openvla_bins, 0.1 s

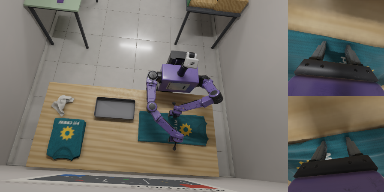R 269 424 1655, -10 37 92, -99 -9 -7, 62. L 282 198 1746, -9 36 93, 99 9 7, 62. Base. Camera 2479, 10 -37 -92

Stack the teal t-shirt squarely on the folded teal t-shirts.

128 128 128 128 128 128 168 128 128 128 128 128 128 168 128 128 128
